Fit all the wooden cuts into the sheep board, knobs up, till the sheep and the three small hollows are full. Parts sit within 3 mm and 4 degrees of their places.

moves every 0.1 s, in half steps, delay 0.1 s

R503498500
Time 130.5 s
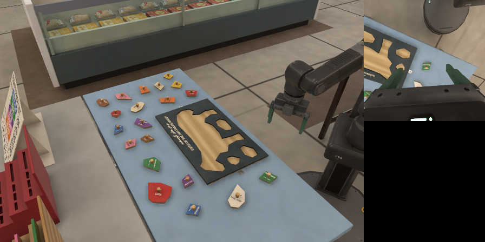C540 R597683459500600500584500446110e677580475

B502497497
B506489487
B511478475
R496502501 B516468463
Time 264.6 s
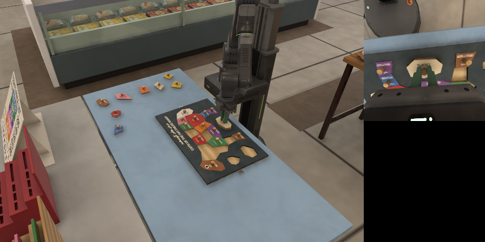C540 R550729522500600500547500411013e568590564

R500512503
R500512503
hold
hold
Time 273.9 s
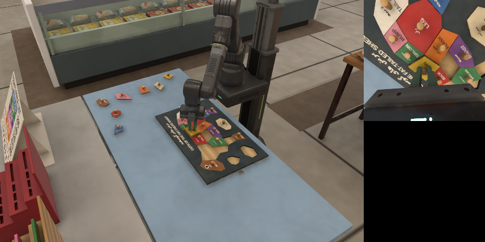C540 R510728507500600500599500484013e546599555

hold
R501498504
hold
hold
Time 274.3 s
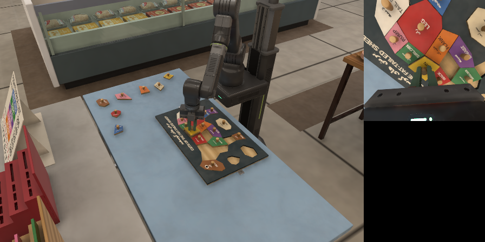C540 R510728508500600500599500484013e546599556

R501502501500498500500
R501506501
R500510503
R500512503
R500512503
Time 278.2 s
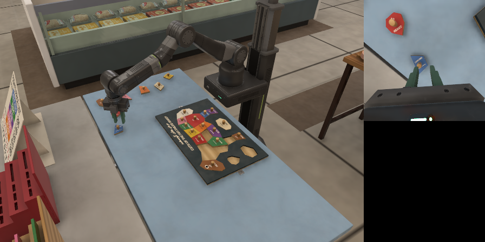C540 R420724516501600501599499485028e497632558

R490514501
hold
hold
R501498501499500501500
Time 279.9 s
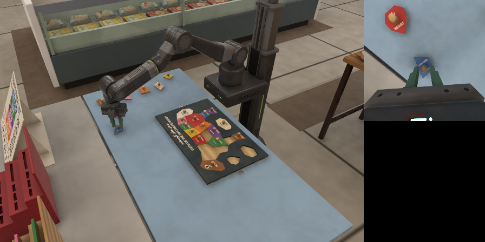C540 R419731517500600500599500485028e495636557

R501510501
hold
R501498501
R501498501500500500472
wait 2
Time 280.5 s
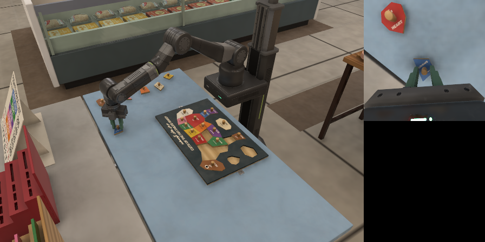C540 R419733517500600500599500485028e494637557

hold
hold
hold
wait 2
R503476500
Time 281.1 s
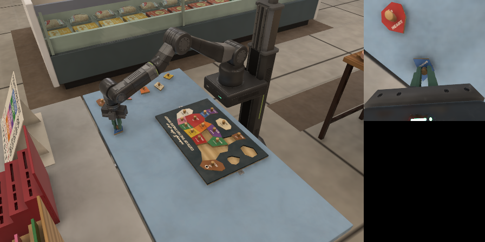C540 R419733517500600500599500485013e494637557

R508454500500502500500
R534440493500512500500
R561440483500522500500
R583450477500528500500
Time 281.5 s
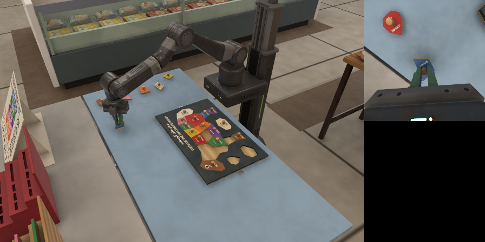C540 R426722515500600500597500477013e500627558

R594466474500532500500
R600482472500534500500
R603488469500534500500
R603494469501534499500
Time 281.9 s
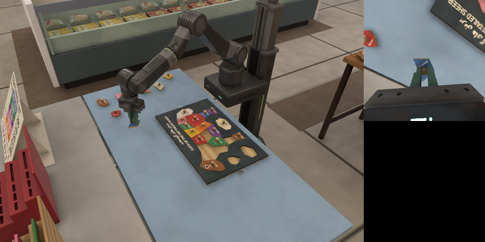C540 R447717508499600500588501453013e514615557

R603496472501534499500
R601498473499536499500
R603496472499536499500
R603498472500536500500
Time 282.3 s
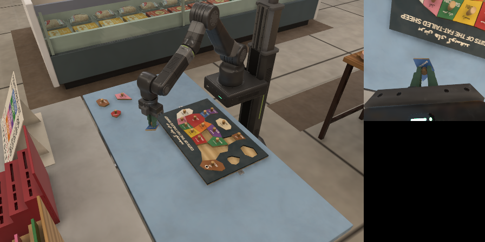C540 R469717502500600500573500431013e526608555

R603498472500534500500
R603498472499534499500
R601498470499536499500
R601498470500536500500
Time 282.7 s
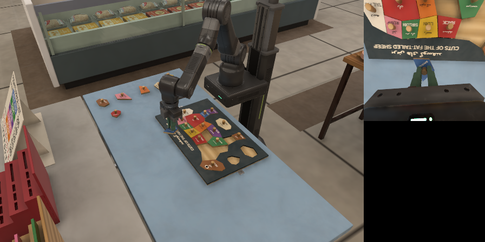C540 R492717495500600500552500415013e538603553

R601498473500534500500
R601498473499534499500
R603498472499536499500
R603498472500536500500
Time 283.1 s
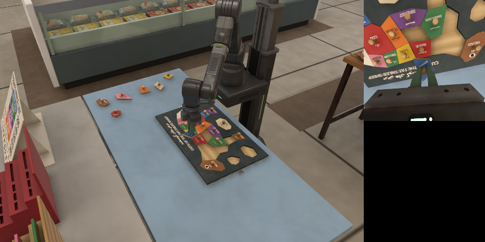C540 R514717489500600500528500404013e550601552

R603500472500534500500
R600506472499534499500
R596514473499534499500
R577528480500528500500
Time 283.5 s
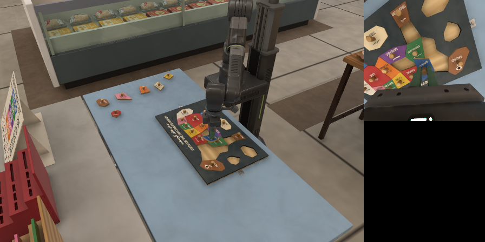C540 R536719482500600500502500400013e561601549

R554540487500518500500
R527542494499510499500
R507532499
R500518503
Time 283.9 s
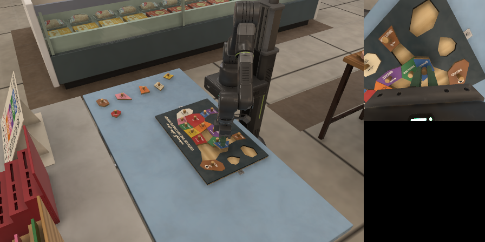C540 R543727480500600500493500400013e564605544

hold
hold
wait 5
R499500501
R499504501
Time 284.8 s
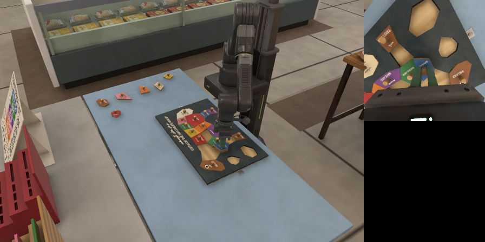C540 R543728480500600500493500400013e564605544

R499510501
R500512503
R500512503
R500510503
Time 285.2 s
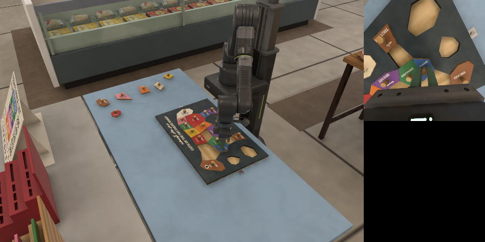C540 R543731480500600500493500400013e564607542

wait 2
R501500501
hold
R501500501500500500515
hold
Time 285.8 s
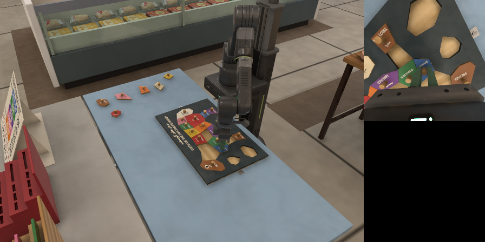C540 R543731480500600500493500400013e564607542

hold
hold
hold
hold
R499476501
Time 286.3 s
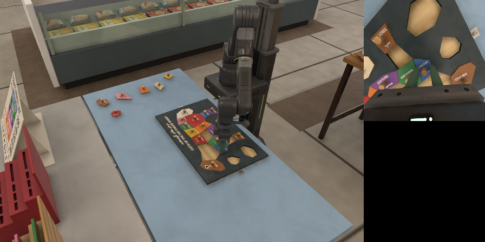C540 R543732480500600500493500400028e564607542

R493454504
R467448520
R438456536
R417472546
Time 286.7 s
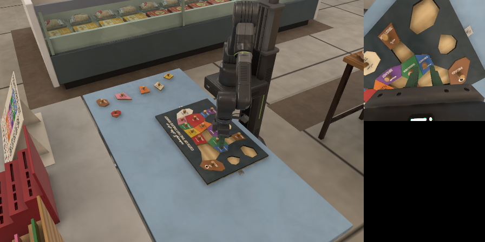C540 R540724482500600500493500400028e563603546

R408488548
R405496551
R405498551
R407498552
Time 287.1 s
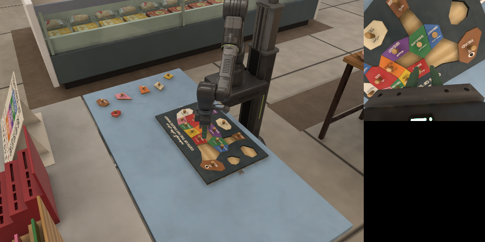C540 R518721493501600500493500400028e550600553

R407498552
R405498551
R405500551
R407500552
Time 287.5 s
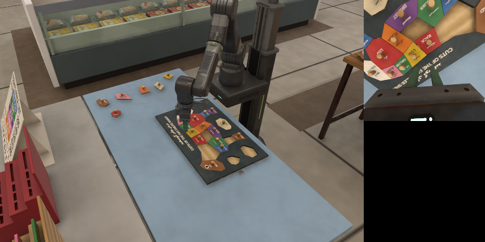C540 R497721503501600500493500400028e539600557

R407498552
R405496551
R408498551
R407498550
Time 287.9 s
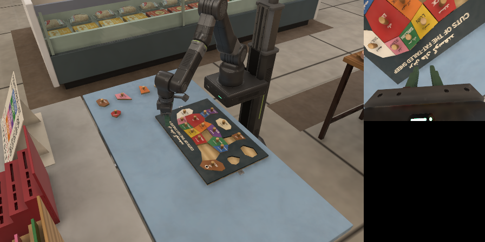C540 R476721514501600500493500400028e528602561

R407500552
R407498552
R405498551
R407498550
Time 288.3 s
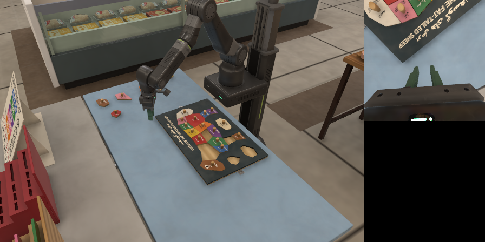C540 R455721525501600500493500400028e516607565

R408500551
R407498550
R405498551
R408500551
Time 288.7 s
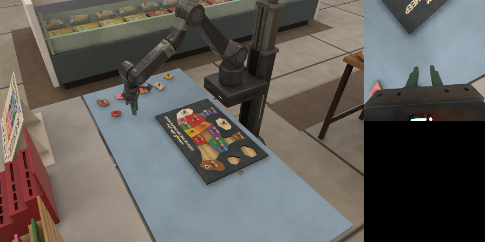C540 R434721535500600500493500400028e504614570

R409502550
R420506543
R432514536
R457520524
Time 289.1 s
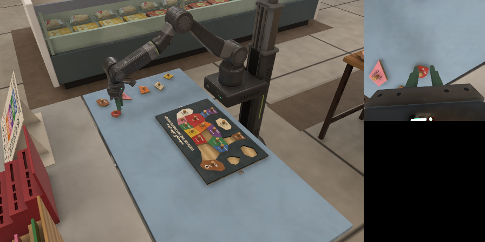C540 R416722545501600500493500400028e493623573

R477522513
R491512505
hold
hold
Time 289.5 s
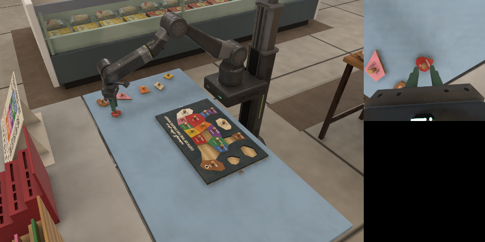C540 R410726548500600500493500400028e490626574

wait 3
R503498500
R504500499
hold
hold
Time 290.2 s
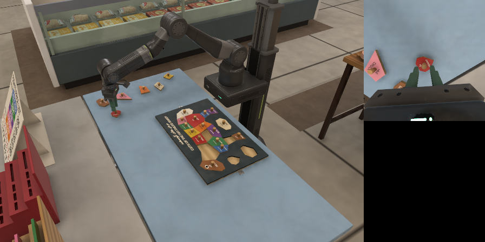C540 R411726548500600500493500400028e490626573

R501498501
hold
R501506501
R500524503
R500534503
R500528503
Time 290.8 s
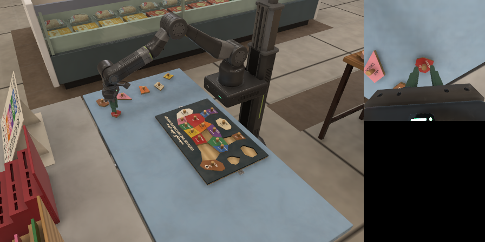C540 R411728548500600500493500400028e489627573

R503516503
R501506501
hold
hold
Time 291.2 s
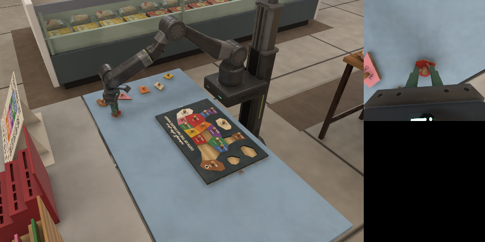C540 R411733548500600500493500400028e488630573

R503498500500500500472
hold
hold
hold
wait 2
